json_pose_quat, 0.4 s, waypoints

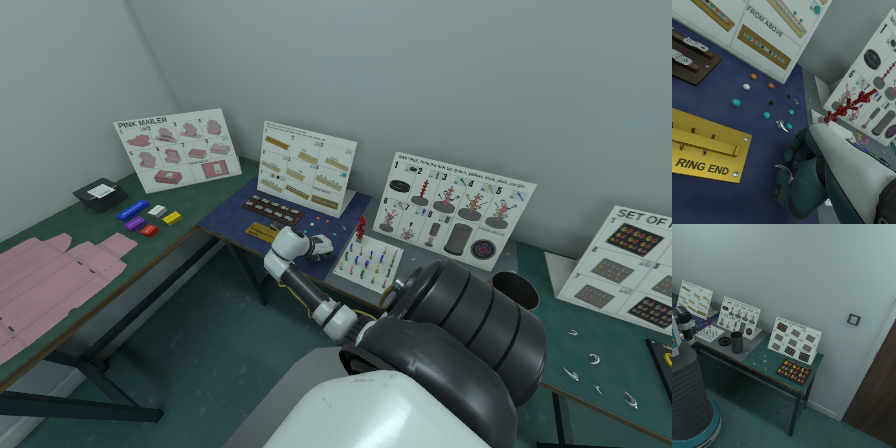R 393 -364 -4, 0 0 -100, -3 -100 0, 4, tips 18 33 106, 18 61 107, 6 43 74, -10 40 66, -21 39 60. Base. Head -48 47. Camera 47 -63 664, 45 -51 -74, -75 -66 0
{"arm": {"position": [0.393, -0.364, -0.004], "rotation": [0.002, -1.000, 0.016, 0.002], "gripper": 0.004, "thumb": [0.018, 0.033, 0.106], "index": [0.018, 0.061, 0.107], "middle": [0.006, 0.043, 0.074], "ring": [-0.010, 0.040, 0.066], "little": [-0.021, 0.039, 0.060]}, "base": [0.000, 0.000, 0.000], "head": [-0.846, 0.819]}

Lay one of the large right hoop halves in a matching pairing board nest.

{"arm": {"position": [0.393, -0.363, -0.005], "rotation": [0.002, -1.000, 0.021, 0.001], "gripper": 0.000, "thumb": [0.018, 0.037, 0.106], "index": [0.018, 0.057, 0.107], "middle": [0.006, 0.043, 0.075], "ring": [-0.010, 0.040, 0.065]}, "base": [0.000, 0.000, 0.001]}
